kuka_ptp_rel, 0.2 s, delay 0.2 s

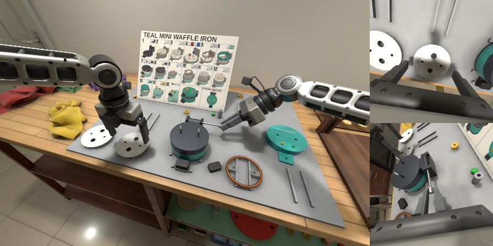R joints 80 50 -89 87 127 -58 133, 491 -127 65, 0 74 -68, 94 -24 -26, 14. L joints 111 42 -118 104 102 -73 -138, 439 185 63, 0 0 -100, -26 -97 0, 110. Torso joints 395. Base. Head 1 42. Camera 124 2 405, 74 1 -67, 2 -100 0

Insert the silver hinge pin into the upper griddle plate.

R: PTP_REL {A1 -0.78, A2 -0.81, A3 1.22, A4 -0.31, A5 -1.01, A6 -0.16, A7 0.90}
R: GRIP(8.3)
L: PTP_REL {A1 -0.06, A2 -0.06, A3 -0.03, A4 -0.02, A5 -0.05, A6 0.06, A7 0.05}
